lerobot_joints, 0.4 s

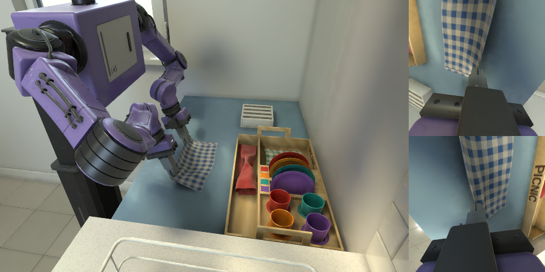R joints 69 37 60 135 -122 -100 54, 282 -93 855, 34 -1 -94, 94 -1 34, 2. L joints 23 44 100 136 -134 -113 30, 283 95 855, 35 0 -94, -94 0 -35, 2. Torso joints 844. Base. Camera 512 -716 1405, -16 83 -54, 98 18 -2
{"right_j1.pos": 68.5, "right_j2.pos": 37.2, "right_j3.pos": 60.2, "right_j4.pos": 135.5, "right_j5.pos": -122.1, "right_j6.pos": -99.7, "right_j7.pos": 53.5, "right_grip.pos": 2, "left_j1.pos": 22.8, "left_j2.pos": 44.2, "left_j3.pos": 100.0, "left_j4.pos": 135.6, "left_j5.pos": -133.7, "left_j6.pos": -112.6, "left_j7.pos": 29.8, "left_grip.pos": 2, "t1.pos": 843.6, "forward.pos": 0.0, "left.pos": 0.0, "turn_left.pos": 0.0}

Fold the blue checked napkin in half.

{"right_j1.pos": 65.7, "right_j2.pos": 35.5, "right_j3.pos": 57.4, "right_j4.pos": 135.1, "right_j5.pos": -126.9, "right_j6.pos": -102.1, "right_j7.pos": 58.0, "right_grip.pos": 3, "left_j1.pos": 20.7, "left_j2.pos": 44.7, "left_j3.pos": 96.3, "left_j4.pos": 135.3, "left_j5.pos": -141.3, "left_j6.pos": -110.4, "left_j7.pos": 31.1, "left_grip.pos": 3, "t1.pos": 842.7, "forward.pos": 0.1, "left.pos": 0.0, "turn_left.pos": 0.0}
